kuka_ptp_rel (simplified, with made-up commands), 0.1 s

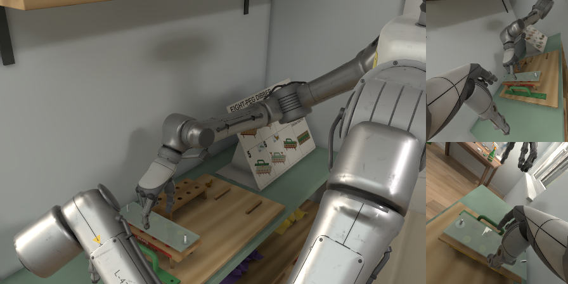R joints 49 26 -63 95 61 -55 -12, 585 57 110, 0 -1 -100, 16 99 -1, 44, tips 12 10 133, 17 92 134, 6 48 70, -11 46 62. L joints 4 45 3 118 85 -69 -31, 533 312 219, 12 -34 -93, -55 76 -34, 104, tips 9 10 133, 25 -112 135, 7 -113 135, -11 -113 131. Torso joints 902. Camera 44 778 759, 42 -79 -44, -88 -48 2

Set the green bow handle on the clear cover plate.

R: PTP_REL {A1 -1.60, A2 1.22, A3 0.73, A4 2.88, A5 -3.13, A6 -0.09, A7 3.70}
R: GRIP(53.2)
R: SET_thumb({thumb_x -0.2, thumb_y -3.8, thumb_z -0.1})
R: SET_index({index_x 0.0, index_y 3.3, index_z -0.2})
R: SET_middle({middle_x 0.0, middle_y 0.3, middle_z 1.4})
R: SET_ring({ring_x 0.0, ring_y -0.1, ring_z 1.9})
L: PTP_REL {A1 0.01, A2 0.01, A3 -0.01, A4 0.05, A5 -0.03, A6 0.00, A7 0.06}
